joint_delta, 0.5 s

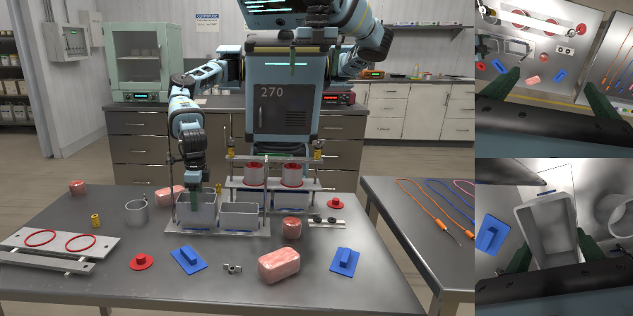R joints 91 30 -108 56 97 -67 115, 577 -297 96, 0 0 -100, -100 -1 0, 70. L joints 116 9 -72 64 97 -115 59, 496 55 503, 0 0 -100, 0 100 0, 110. Torso joints 511. Base. Camera 1467 -91 587, -93 -8 -35, -8 100 0

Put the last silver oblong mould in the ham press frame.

R485491499482499513493487 L500500500501500500500500 B500500500
